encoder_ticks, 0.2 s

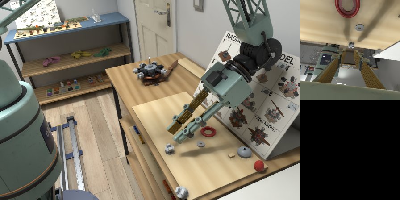R joints 19 59 96 -13 76 -8, 538 -252 879, -79 3 -61, -3 -100 -1, 36. Torso joints 165. Camera 293 -753 1353, 26 80 -53, 93 -36 -9
2260,2714,3145,1895,2916,1958,36,165

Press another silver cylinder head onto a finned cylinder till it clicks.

2257,2717,3153,1883,2903,1969,36,166
